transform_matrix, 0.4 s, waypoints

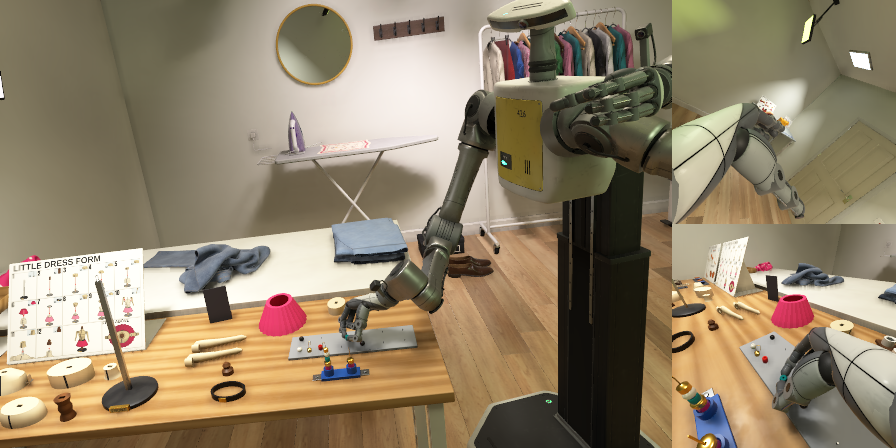R 616 -2 779, 53 22 -82, 38 -93 0, 1, tips 18 39 122, 19 63 124, 7 47 76, -11 44 67. L 329 530 1380, 97 -19 -11, -20 -98 -9, 104, tips 9 10 133, 25 -112 135, 6 -113 135, -11 -113 131. Base. Camera 800 1211 1481, -15 -94 -30, -97 20 -13
right matrix: 0.758 0.377 0.532 0.616 0.306 -0.926 0.220 -0.002 0.576 -0.004 -0.817 0.779; gripper: 0.001; thumb: 0.018 0.039 0.122; index: 0.019 0.063 0.124; middle: 0.007 0.047 0.076; ring: -0.011 0.044 0.067
left matrix: 0.093 -0.202 0.975 0.329 -0.111 -0.975 -0.192 0.530 0.989 -0.090 -0.113 1.380; gripper: 0.104; thumb: 0.009 0.010 0.133; index: 0.025 -0.112 0.135; middle: 0.006 -0.113 0.135; ring: -0.011 -0.113 0.131
base: 0.000 0.000 0.000

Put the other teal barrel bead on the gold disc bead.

right matrix: 0.661 0.591 0.462 0.617 0.485 -0.807 0.338 0.063 0.572 0.000 -0.820 0.824; gripper: 0.000; thumb: 0.018 0.041 0.122; index: 0.019 0.062 0.123
left matrix: 0.092 -0.202 0.975 0.329 -0.112 -0.975 -0.192 0.530 0.989 -0.091 -0.112 1.380
